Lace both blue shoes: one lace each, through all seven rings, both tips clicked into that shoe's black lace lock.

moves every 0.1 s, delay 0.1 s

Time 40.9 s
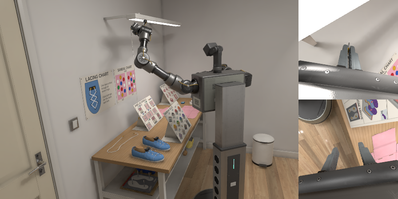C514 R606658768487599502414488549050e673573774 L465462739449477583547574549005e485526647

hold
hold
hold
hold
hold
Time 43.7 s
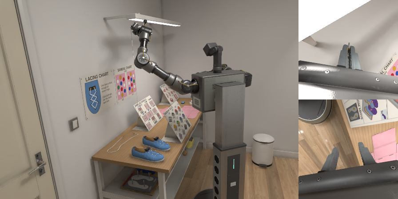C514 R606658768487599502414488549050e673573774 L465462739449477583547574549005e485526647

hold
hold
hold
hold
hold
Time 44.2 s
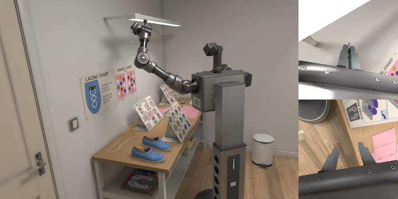C514 R606658768487599502414488549050e673573774 L465462739449477583547574549005e485526647

hold
hold
hold
hold
hold
hold
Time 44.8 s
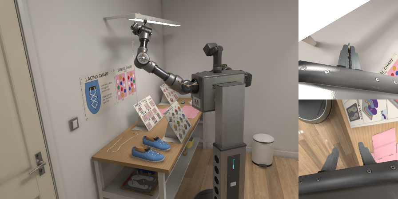C514 R606658768487599502414488549050e673573774 L465462739449478583547574549005e485526647

hold
hold
hold
hold
hold
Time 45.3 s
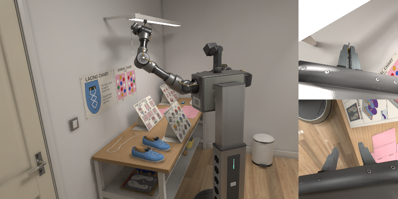C514 R606658768487599502414488549050e673573774 L465462739449478583547574549005e485526647

hold
hold
hold
hold
hold
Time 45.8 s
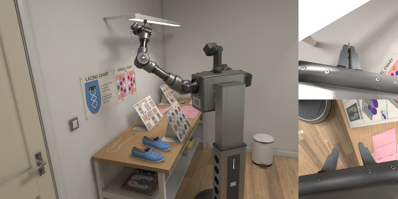C514 R606658768487599502414488549050e673573774 L465462739449478583547574549005e485526647

hold
hold
hold
hold
hold
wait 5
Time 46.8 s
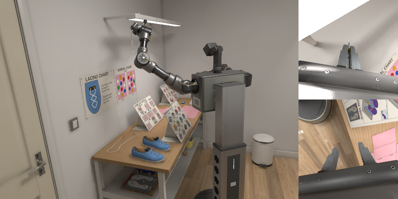C514 R606658768487599502414488549050e673573774 L465462739449477583547574549005e485526647

hold
hold
hold
hold
hold
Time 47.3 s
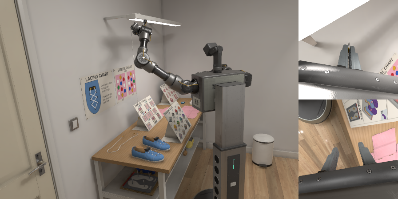C514 R606658768487599502414488549050e673573774 L465462739449478583547574549005e485526647

hold
hold
hold
hold
hold
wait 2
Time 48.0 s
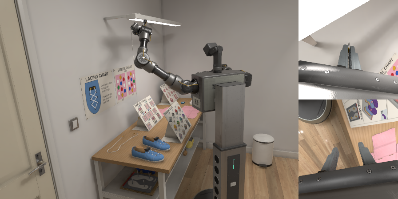C514 R606658768487599502414488549050e673573774 L465462739449477583547574549005e485526647

hold
hold
hold
hold
hold
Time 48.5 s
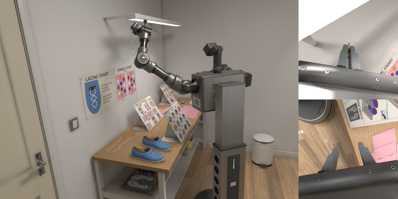C514 R606658768487599502414488549050e673573774 L465462739449477583547574549005e485526647

hold
hold
hold
hold
hold
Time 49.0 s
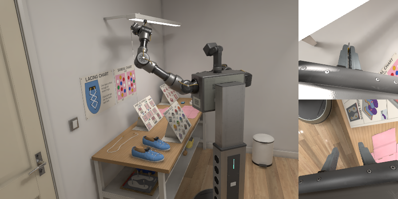C514 R606658768487599502414488549050e673573774 L465462739449477583547574549005e485526647

hold
hold
hold
L501504494500498501500
L502509488501497503500e491513498
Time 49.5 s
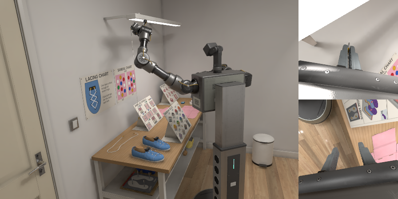C514 R606658768487599502414488549050e673573774 L465462739449477583547574549005e485526647

L503511482502496504500e487519498
L501511480502495504500e487520499
L501509479502495504500e490516498
L502507479502495504500e492515497
L504503479503495504500
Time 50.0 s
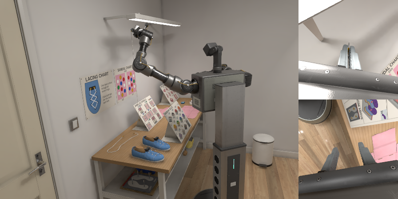C514 R605658768487599502414488549050e673573774 L465467732445472579539575553005e480534646

L504501479503495505500
L503500480502495504500
L502501482502496504500
L501500489501497502500
hold
